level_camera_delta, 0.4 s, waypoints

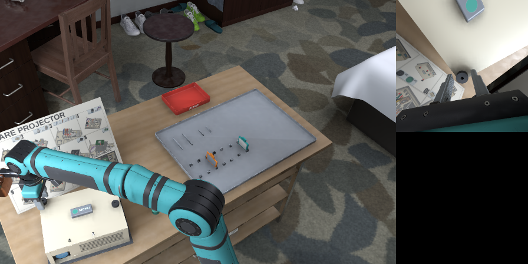R -463 1100 719, 0 100 0, 4 0 -100, 40. Camera 1216, 4 72 70, 100 -6 0

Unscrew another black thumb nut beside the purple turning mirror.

R500499500500421501472
